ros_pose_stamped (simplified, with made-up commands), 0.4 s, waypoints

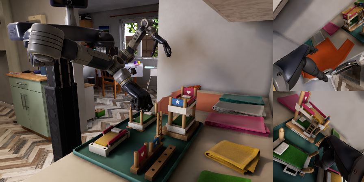R 508 -41 91, 7 1 -100, 100 1 7, 10, tips 17 28 107, 18 61 108, 6 44 65, -10 42 58, -22 40 53. L 350 454 311, 0 0 -100, -100 0 0, 96, tips 15 12 123, 21 -106 124, 4 -106 125, -13 -107 122, -28 -104 102. Base. Camera 888 -669 374, -53 81 -25, 84 54 -1
right_pose: {position: {x: 0.5078, y: -0.0409, z: 0.0910}, orientation: {x: 0.705, y: 0.709, z: 0.025, w: 0.021}}
right_gripper: {position: 0.0100}
right_thumb: {thumb_x: 0.0170, thumb_y: 0.0276, thumb_z: 0.1066}
right_index: {index_x: 0.0179, index_y: 0.0614, index_z: 0.1077}
right_middle: {middle_x: 0.0063, middle_y: 0.0440, middle_z: 0.0654}
right_ring: {ring_x: -0.0096, ring_y: 0.0418, ring_z: 0.0580}
right_little: {little_x: -0.0217, little_y: 0.0404, little_z: 0.0529}
left_pose: {position: {x: 0.3503, y: 0.4542, z: 0.3108}, orientation: {x: 0.708, y: -0.707, z: -0.001, w: 0.001}}
left_gripper: {position: 0.0960}
left_thumb: {thumb_x: 0.0151, thumb_y: 0.0120, thumb_z: 0.1231}
left_index: {index_x: 0.0211, index_y: -0.1057, index_z: 0.1242}
left_middle: {middle_x: 0.0040, middle_y: -0.1062, middle_z: 0.1253}
left_ring: {ring_x: -0.0125, ring_y: -0.1069, ring_z: 0.1216}
left_little: {little_x: -0.0282, little_y: -0.1044, little_z: 0.1022}
base: {forward: 0.0000, left: 0.0000, turn_left: 0.000}

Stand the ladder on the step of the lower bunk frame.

right_pose: {position: {x: 0.5187, y: -0.0436, z: 0.1112}, orientation: {x: 0.638, y: 0.769, z: 0.025, w: 0.018}}
right_gripper: {position: 0.0307}
right_thumb: {thumb_x: 0.0160, thumb_y: 0.0146, thumb_z: 0.1076}
right_index: {index_x: 0.0155, index_y: 0.0781, index_z: 0.1073}
right_middle: {middle_x: 0.0063, middle_y: 0.0436, middle_z: 0.0738}
right_ring: {ring_x: -0.0096, ring_y: 0.0408, ring_z: 0.0650}
right_little: {little_x: -0.0206, little_y: 0.0383, little_z: 0.0573}
left_pose: {position: {x: 0.3497, y: 0.4536, z: 0.3109}, orientation: {x: 0.708, y: -0.707, z: -0.001, w: 0.000}}
base: {forward: 0.0001, left: -0.0006, turn_left: -0.001}
